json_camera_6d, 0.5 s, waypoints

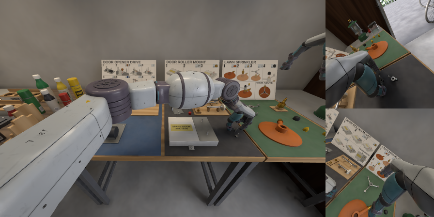R 587 -160 455, 0 82 57, -8 -56 82, 119, tips 21 -14 152, 30 130 154, 6 130 155. L 387 100 572, 4 82 57, -100 6 -2, 28, tips 21 -24 154, 22 -90 155, 9 -54 93. Base. Head -5 34. Camera 429, 0 -82 -57
{"right": {"position": [0.587, -0.160, 0.455], "rotation": [-0.997, 0.045, -0.065, -0.079, -0.564, 0.822], "gripper": 0.119, "thumb": [0.021, -0.014, 0.152], "index": [0.030, 0.130, 0.154], "middle": [0.006, 0.130, 0.155]}, "left": {"position": [0.387, 0.100, 0.572], "rotation": [0.055, 0.570, -0.820, -0.998, 0.064, -0.022], "gripper": 0.028, "thumb": [0.021, -0.024, 0.154], "index": [0.022, -0.090, 0.155], "middle": [0.009, -0.054, 0.093]}, "base": [0.000, 0.000, 0.000], "head": [-0.079, 0.601]}

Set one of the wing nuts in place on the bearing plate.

{"right": {"position": [0.587, -0.160, 0.455], "rotation": [-0.997, 0.045, -0.065, -0.079, -0.564, 0.822], "gripper": 0.119, "thumb": [0.021, -0.014, 0.152], "index": [0.030, 0.130, 0.154], "middle": [0.006, 0.130, 0.155]}, "left": {"position": [0.388, 0.101, 0.572], "rotation": [0.056, 0.564, -0.824, -0.998, 0.065, -0.023], "gripper": 0.015, "thumb": [0.021, -0.032, 0.154], "index": [0.023, -0.079, 0.155], "middle": [0.008, -0.055, 0.093]}, "base": [0.000, 0.000, 0.000], "head": [-0.082, 0.600]}
